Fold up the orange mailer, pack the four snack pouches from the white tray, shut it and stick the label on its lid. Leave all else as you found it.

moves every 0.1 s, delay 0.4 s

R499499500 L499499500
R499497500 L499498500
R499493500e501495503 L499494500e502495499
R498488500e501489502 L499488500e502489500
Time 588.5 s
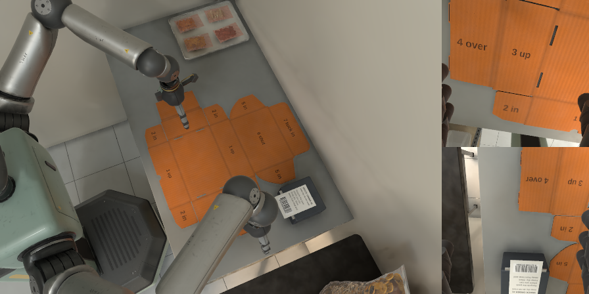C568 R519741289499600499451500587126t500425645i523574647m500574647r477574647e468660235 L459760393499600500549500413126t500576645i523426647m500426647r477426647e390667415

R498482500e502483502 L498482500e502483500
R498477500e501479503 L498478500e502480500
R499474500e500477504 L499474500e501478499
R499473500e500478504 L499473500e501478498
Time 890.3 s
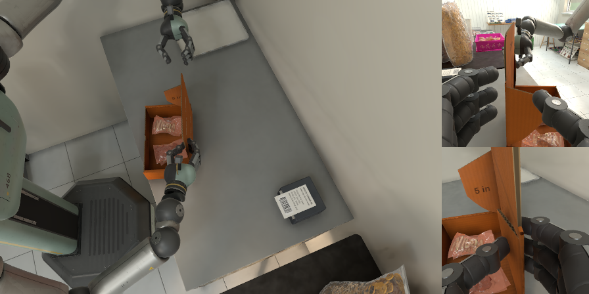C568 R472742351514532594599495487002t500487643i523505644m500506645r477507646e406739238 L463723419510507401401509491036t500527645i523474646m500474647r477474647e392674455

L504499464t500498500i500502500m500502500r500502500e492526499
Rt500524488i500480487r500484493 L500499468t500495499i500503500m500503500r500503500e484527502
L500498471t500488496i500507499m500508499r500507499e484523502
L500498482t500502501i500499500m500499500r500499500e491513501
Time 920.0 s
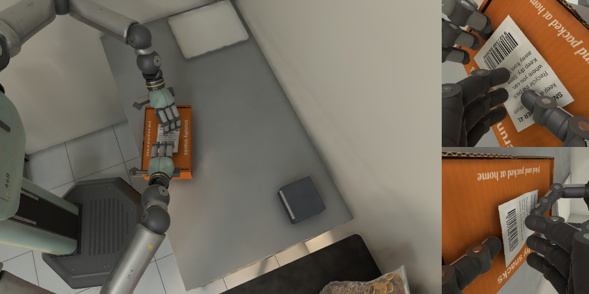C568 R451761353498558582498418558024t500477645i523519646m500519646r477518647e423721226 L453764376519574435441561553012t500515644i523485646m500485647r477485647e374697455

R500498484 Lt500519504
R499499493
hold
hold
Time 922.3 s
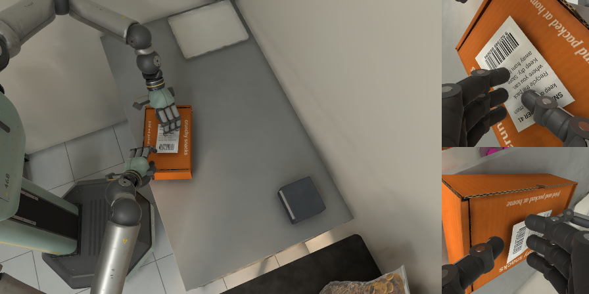C568 R439757347513573567474437574022t500479645i523519646m500519646r477518647e426717224 L453764376519574435441561553012t500515644i523485646m500485647r477485647e374697455

L498504495
Rt500495502 L498504487
Rt500493503 L498505479
Rt500492503 L498506476
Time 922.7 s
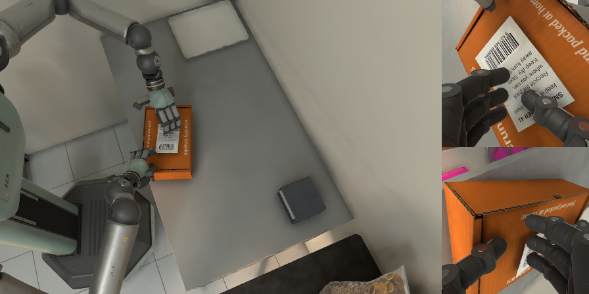C568 R438764346515574565473440575018t500483643i523519646m500519646r477518647e424720225 L453764376519574436441561553013t500515644i523485646m500485647r477485647e374697455

Rt500491503 L498506474t500515504
Rt500490503 L498506474t500514504
R499503500t500489504 L498506474
L498506475
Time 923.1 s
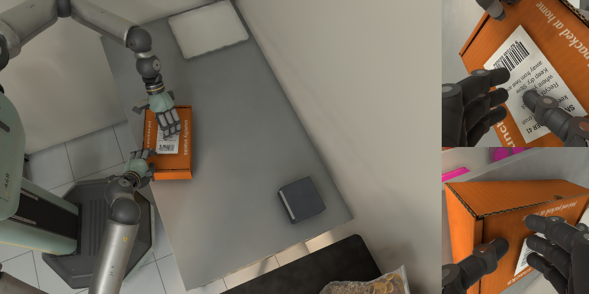C568 R438764347515575565472440575017t500484643i523519646m500519646r477518647e423720225 L453763371519574436441561553014t500517645i523485646m500485647r477485647e375699454

Rt500488504 L498506476t500513504
Rt500487504 L498506484
Rt500487504
Rt500486504 Lt500512504
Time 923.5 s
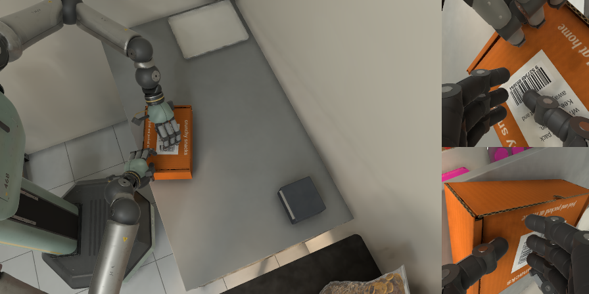C568 R438764347515574565472440575018t500483643i523519646m500519646r477518647e423720225 L454764361519574436441561553014t500517644i523485646m500485647r477485647e380703451

Rt500485504
R499501498t500484504i500501500m500501500r500502500 L498502498t500514504i500497501m500498500r500498500
R499486492t500479503i500505500m500505500r500505500 L497487506t500518503i500494500m500494500r500495500
R499470484t500475502i500508500m500508500r500509500e510481489 L496471518t500522502i500491500m500491500r500491500
R498468480i500511500m500511500r500511500e508479484 L496469534t500516499i500489500m500489500r500489500
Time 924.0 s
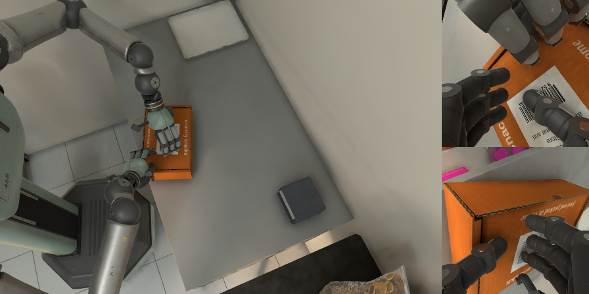C568 R438764347514574565472440575019t500483644i523519646m500519646r477518647e423720225 L454764357519575436441561553014t500517644i523485646m500485647r477485647e382705449

R495479479t500495498i500511500m500511500r500511500e501484481 L493478545t500506498i500488500m500488500r500488500
R494488479t500503498 L493487551t500501498i500489500m500489500r500489500
R495490478m500504500 L494490553t500498498r500493500
R496492478t500504499 L494491554
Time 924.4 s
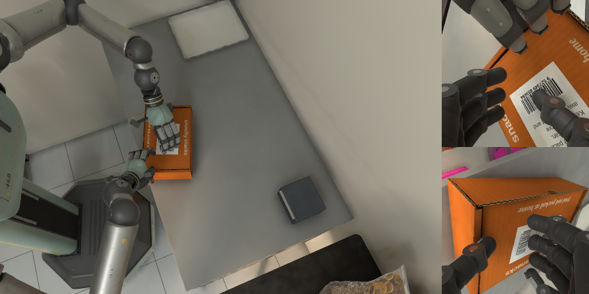C568 R438758344514575565473440575038t500467647i523522646m500522647r477522647e425717223 L453758360518575436441560553031t500530647i523481646m500481647r477481647e381701451

R496492477 L494491554
R495491477 L493491553
R495491478t500501500 L493491552
R496491478 L493491553
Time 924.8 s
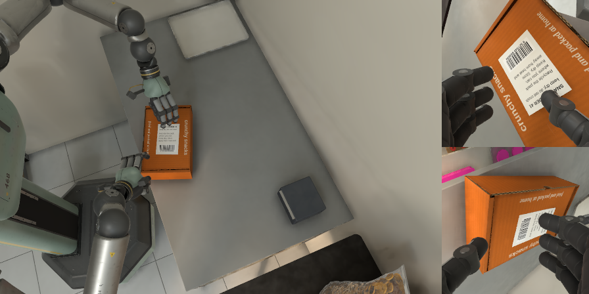C568 R436751335514575565473440575052t500463645i523532646m500533647r477533647e425711214 L451751381519574436441561553050t500536645i523468646m500468647r477468647e370689459

R496492479 L494491550
R497495487 L496494530
R498499495
hold
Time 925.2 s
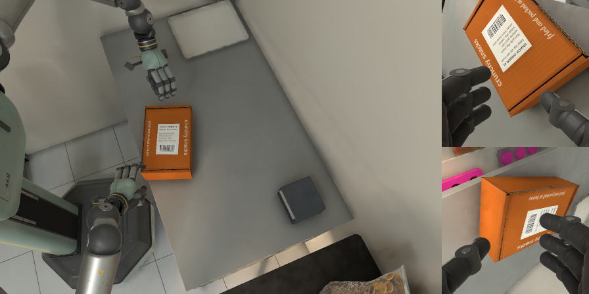C568 R435748325514575565473440575051t500465645i523533646m500533647r477533647e420706205 L448747405518574436441561553050t500535645i523467646m500467647r477467647e361679463

hold
L499499499
hold
R499499499
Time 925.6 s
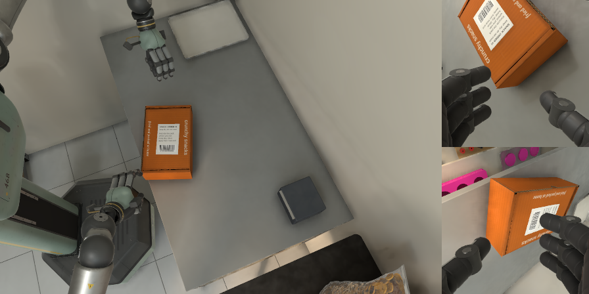C568 R434746320514575565473440575050t500465645i523533646m500533647r477533647e417702200 L446745419519574435441561553050t500535645i523467646m500467647r477467647e359675463

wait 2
R499500498
hold
R499499499501500500500
L501502488t500497500i500503500m500504500r500503500
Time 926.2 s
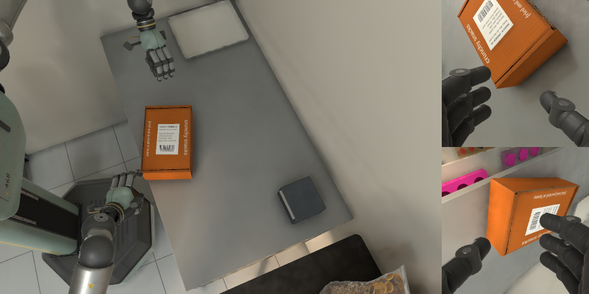C568 R434746320514575565473440575050t500465645i523533646m500533647r477533647e417702200 L446745419518574436441561553050t500535645i523467646m500467647r477467647e359675463

L504508470t500493500i500507500m500507500r500507500
R499500499 L506511457t500490500i500510500m500510500r500510500
L507511453t500489500i500512500m500512500r500512500
L507512452t500488500i500512500m500512500r500512500
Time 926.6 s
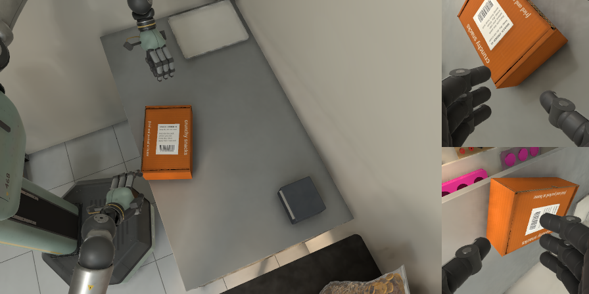C568 R434746319514574565473439575050t500465645i523533646m500533647r477533647e416702199 L447745418519574436441561553050t500535645i523467646m500467647r477467647e359675463

L507512454t500497500i500501500m500501500r500501500e519522492
L506515457t500491498i500504499m500505499r500505499e519521491
L504520463t500499500i500501500m500502500r500502500e516520491
L501522473t500496500i500505500m500505500r500505500
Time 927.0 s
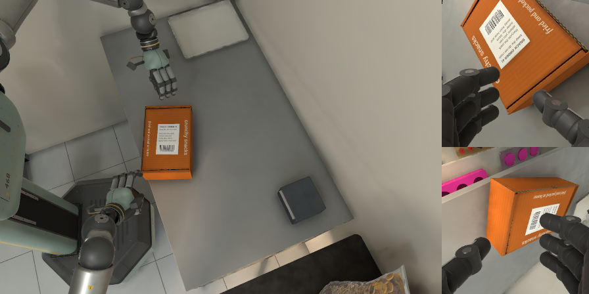C568 R434746319514574566473439575050t500465645i523533646m500533647r477533647e416702199 L450750401518574436441561553030t500526645i523477647m500477647r477478647e363682462

L500519485t500497501
L499516495t500490496i500505498m500506498r500505498
L499514500t500500501i500501500m500501500r500501500
L498510500t500498500i500501500m500502500r500501500
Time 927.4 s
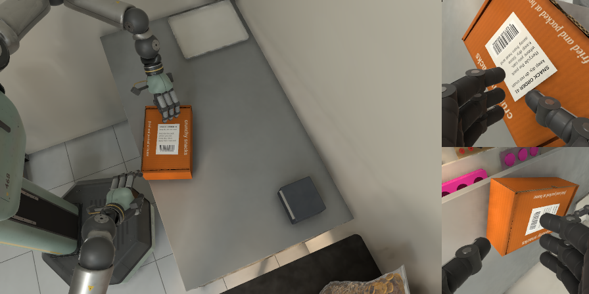C568 R434746319514574566473439575050t500465645i523533646m500533647r477533647e416702199 L453758383518574436441560553019t500519644i523481646m500482646r477482646e370691459

L498505500t500492497i500505498m500505498r500506498
L499503499t500485493i500511496m500511496r500511496
Lt500507504i500499501m500498501r500499501
Lt500510505i500496502m500495502r500495502
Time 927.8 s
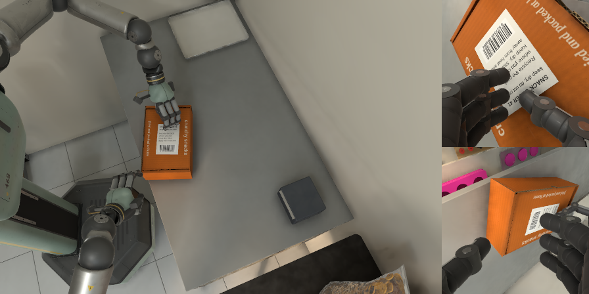C568 R434746319514574566473439575050t500465645i523533646m500533647r477533647e416702199 L453765381518574436441561553009t500513642i523485646m500486646r477486646e372695457

hold
Lt500510504i500497501r500496501
L498491503t500511503
L498475507t500512503
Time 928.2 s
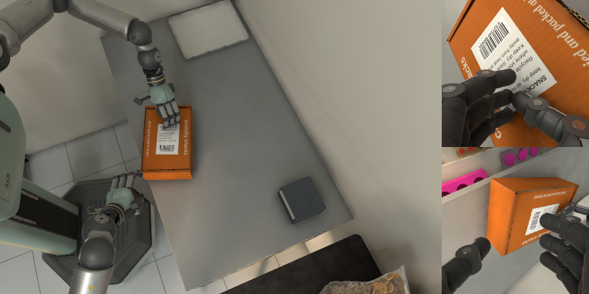C568 R434746319514574566473439575050t500465645i523533646m500533647r477533647e416702199 L453766381518574436441561553000t500507641i523490645m500490645r477491645e372696456

L497466515t500510502i500497500m500497500r500497500
L495470525t500507500i500494500m500494500r500494500
L493480534t500507500i500491500m500491500r500491500
L493485539t500508499i500489500m500489500r500489500
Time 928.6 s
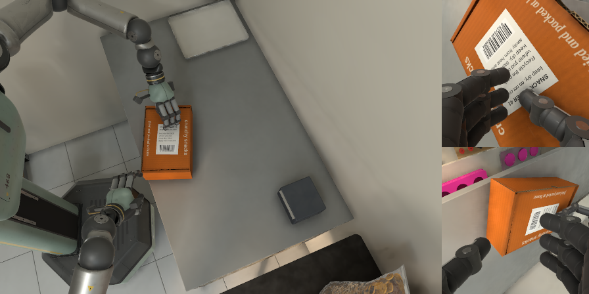C568 R434746319514574566473439575050t500465645i523533646m500533647r477533647e416702199 L453763382518574436441561553012t500515645i523485646m500486646r477486646e372695457

L493488541t500510499i500488500m500488500r500488500
L493488542t500510500i500489500m500489500r500489500
L492488542i500493500
L492488542
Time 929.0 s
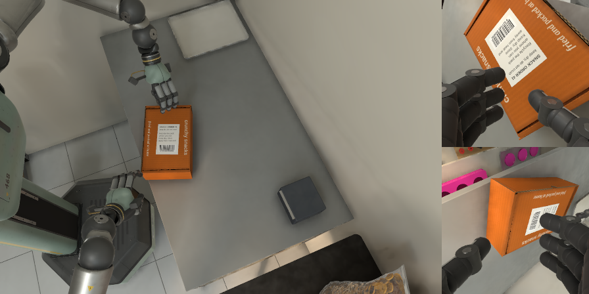C568 R434746319514574566473439575050t500465645i523533646m500533647r477533647e416702199 L451752394519574436441561553026t500524645i523479646m500480646r477479647e367686460

L493491531
L496495514
hold
hold
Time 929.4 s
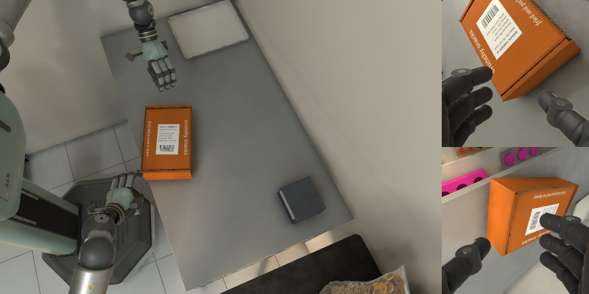C568 R434746319514574566473439575050t500465645i523533646m500533647r477533647e416702199 L447747412519574436441561553047t500533645i523468646m500468647r477468647e360678463

hold
L499499499
hold
hold
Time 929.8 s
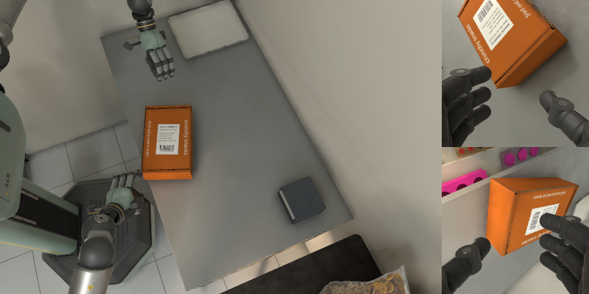C568 R434746319514574566473439575050t500465645i523533646m500533647r477533647e416702199 L446745419519574436441561553049t500534645i523467646m500467647r477467647e359675463

hold
hold
hold
hold
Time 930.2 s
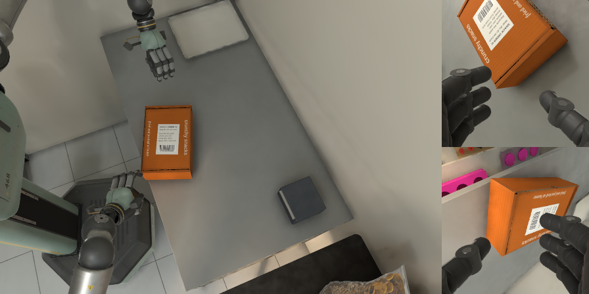C568 R434746319514574566473439575050t500465645i523533646m500533647r477533647e416702199 L446745419518574436441561553050t500534645i523467646m500467647r477467647e359675463

hold
hold
hold
hold
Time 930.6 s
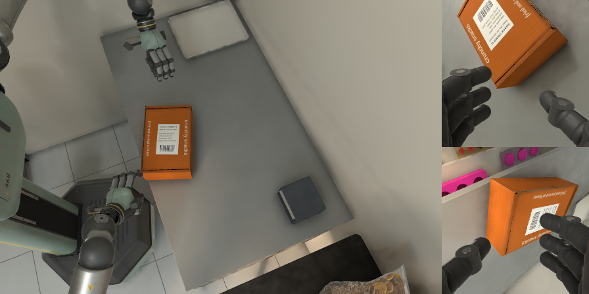C568 R434746319514574566473439575050t500465645i523533646m500533647r477533647e416702199 L447745419518574436441561553050t500534645i523467646m500467647r477467647e359675463

done
